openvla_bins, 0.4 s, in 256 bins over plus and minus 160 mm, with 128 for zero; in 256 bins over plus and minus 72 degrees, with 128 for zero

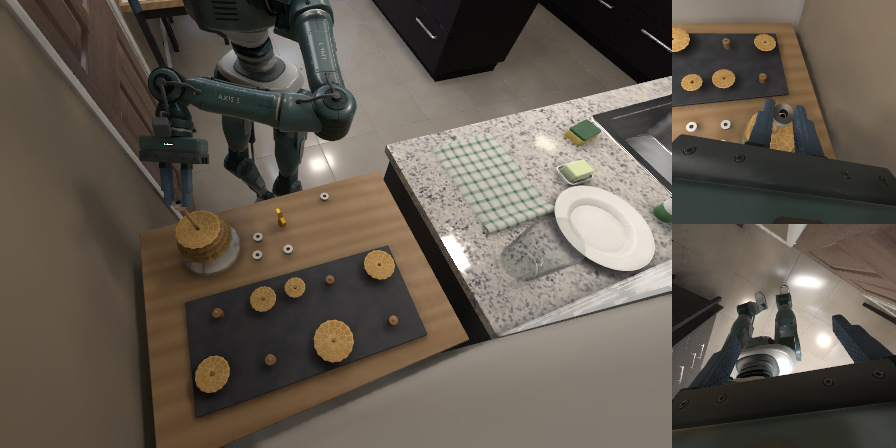R -514 -528 698, -7 48 88, -88 -44 17, 110. L -315 -48 596, -5 98 20, -100 -5 -4, 23. Base. Camera 758, 7 -48 -88

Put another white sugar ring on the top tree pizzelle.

128 128 128 128 128 128 255 126 151 170 128 128 128 47 128 128 128
